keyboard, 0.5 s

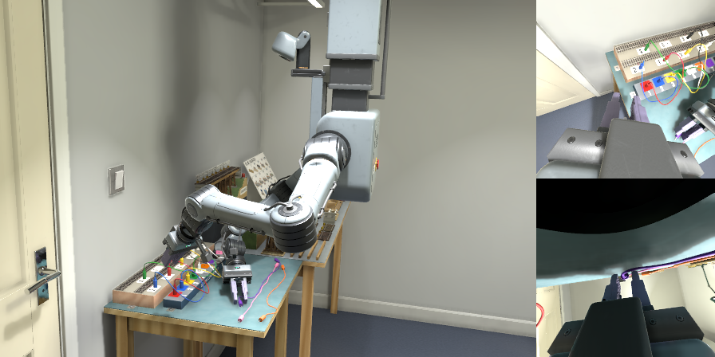R -69 717 1559, 16 53 -83, 98 0 20, 22. L -273 539 1429, -46 77 45, 70 0 72, 22. Base. Camera 735, 1 20 98, 100 -3 0

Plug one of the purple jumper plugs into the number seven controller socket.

R> a1 x22
